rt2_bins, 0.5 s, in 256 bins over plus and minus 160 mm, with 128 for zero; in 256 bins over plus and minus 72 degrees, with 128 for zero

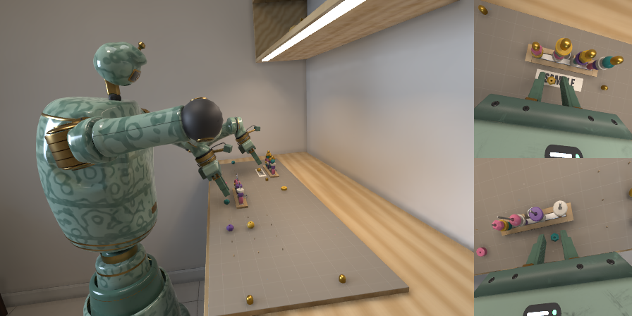R 419 -20 64, 40 2 -91, 5 -100 0, 30. L 580 320 65, 48 2 -88, 5 -100 0, 30. Base. Camera 443 -843 391, 3 97 -25, 100 -5 -8

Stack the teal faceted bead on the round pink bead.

0 128 128 104 128 128 121 186 128 128 128 128 128 128 185 128 128 128
